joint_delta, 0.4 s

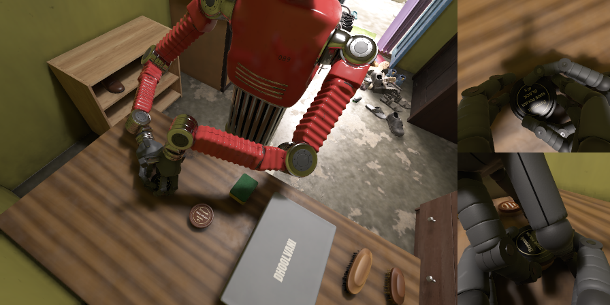R joints 29 40 -39 95 104 -31 27, 578 -98 27, 48 83 -27, 87 -50 0, 44, tips 18 -30 147, 18 30 147, -18 40 148, -18 -40 148. L joints 66 4 -68 82 -140 83 -52, 592 -103 43, 38 -21 -90, -49 -87 0, 53, tips 19 34 147, 18 -35 147, -18 -45 147, -18 44 147. Torso joints 355. Camera 767 184 704, -52 -19 -83, -51 85 12

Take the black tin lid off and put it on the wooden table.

R499498499496500499496479t500513497i500482495m500476494r500525494 L502499501499503503500499t500500500i500500500m500547487r500455487
